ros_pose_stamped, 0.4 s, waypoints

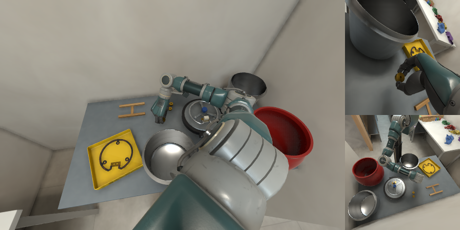R 397 -306 121, 1 0 -100, -23 97 0, 19, tips 15 29 124, 24 64 126, 6 63 124, -10 42 56, -22 42 51. Base. Head -48 56. Camera 100 -58 733, 37 -41 -83, -74 -67 0
pose: {position: {x: 0.3973, y: -0.3064, z: 0.1209}, orientation: {x: -0.114, y: 0.993, z: 0.000, w: 0.004}}
gripper: {position: 0.0193}
thumb: {thumb_x: 0.0145, thumb_y: 0.0291, thumb_z: 0.1241}
index: {index_x: 0.0243, index_y: 0.0637, index_z: 0.1256}
middle: {middle_x: 0.0064, middle_y: 0.0630, middle_z: 0.1245}
ring: {ring_x: -0.0100, ring_y: 0.0420, ring_z: 0.0562}
little: {little_x: -0.0219, little_y: 0.0415, little_z: 0.0510}
base: {forward: 0.0000, left: 0.0000, turn_left: 0.000}
head: {pan: -0.838, tilt: 0.976}

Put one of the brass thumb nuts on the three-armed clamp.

pose: {position: {x: 0.3128, y: -0.4176, z: 0.1572}, orientation: {x: -0.342, y: 0.940, z: -0.002, w: 0.003}}
gripper: {position: 0.0047}
thumb: {thumb_x: 0.0159, thumb_y: 0.0421, thumb_z: 0.1201}
index: {index_x: 0.0222, index_y: 0.0547, index_z: 0.1225}
middle: {middle_x: 0.0062, middle_y: 0.0582, middle_z: 0.1227}
ring: {ring_x: -0.0101, ring_y: 0.0422, ring_z: 0.0562}
little: {little_x: -0.0215, little_y: 0.0416, little_z: 0.0508}
head: {pan: -0.837, tilt: 0.976}
